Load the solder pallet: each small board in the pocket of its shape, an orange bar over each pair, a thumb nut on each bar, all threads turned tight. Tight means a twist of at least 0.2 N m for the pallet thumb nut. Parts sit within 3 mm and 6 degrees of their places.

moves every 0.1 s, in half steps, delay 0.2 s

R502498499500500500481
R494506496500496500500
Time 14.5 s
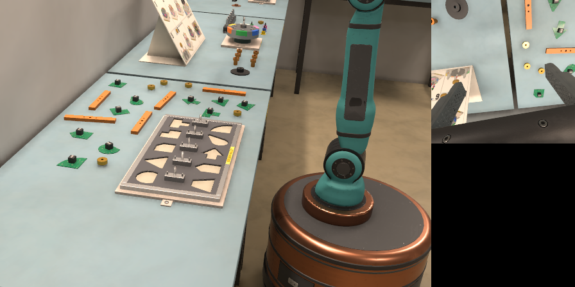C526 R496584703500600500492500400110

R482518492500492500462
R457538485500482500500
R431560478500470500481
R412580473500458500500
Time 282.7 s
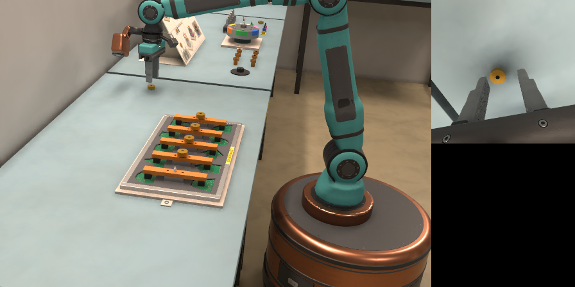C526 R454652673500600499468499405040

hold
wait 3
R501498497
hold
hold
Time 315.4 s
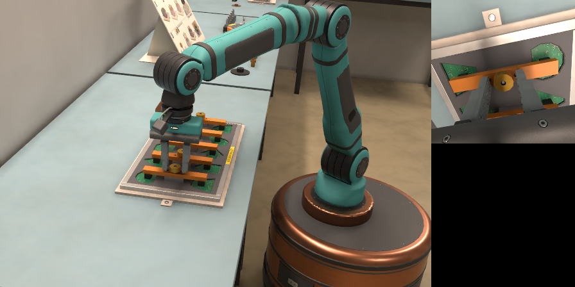C526 R484649514500600500401500515040

R503496501
R503484503
R503468503
R503442501
R501420502501500502535
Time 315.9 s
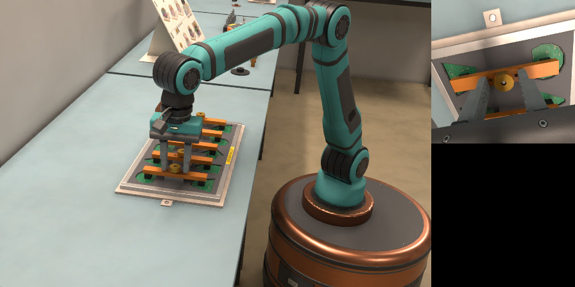C526 R484649515500600500401500515040

R501400502
R503388501500500500540
R503390501500500500540
R503400501500500500529
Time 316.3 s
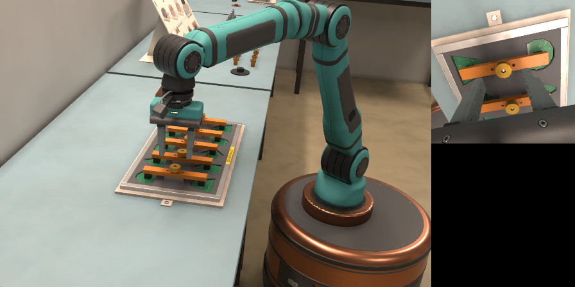C526 R484636515500600500401500515074

R503420501
R503440501
R503464501
hold
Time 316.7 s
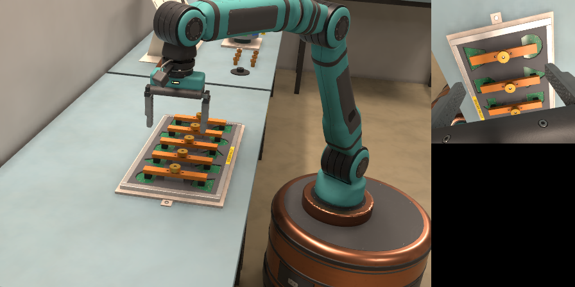C526 R484620514500600500401500515110

R503492503
hold
hold
hold
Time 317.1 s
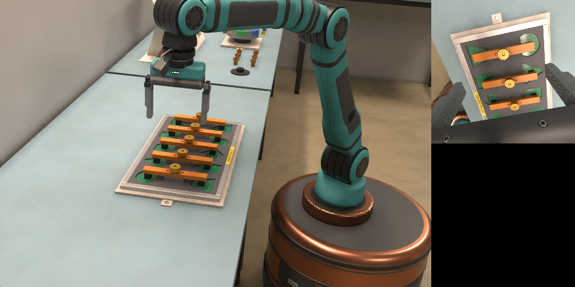C526 R484618514500600500401500515110

hold
hold
hold
hold
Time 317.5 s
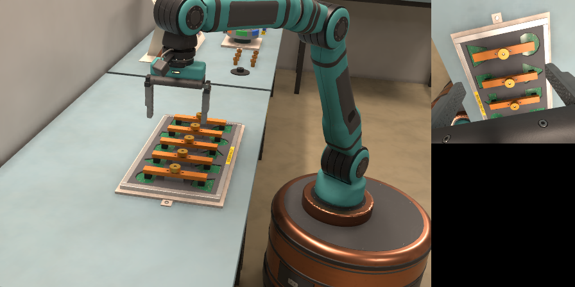C526 R484618514500600500401500515110

hold
hold
hold
hold
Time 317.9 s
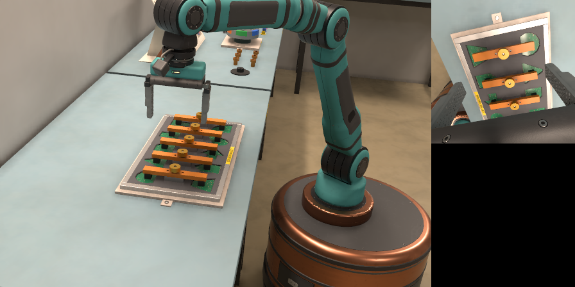C526 R484618514500600500401500515110

done
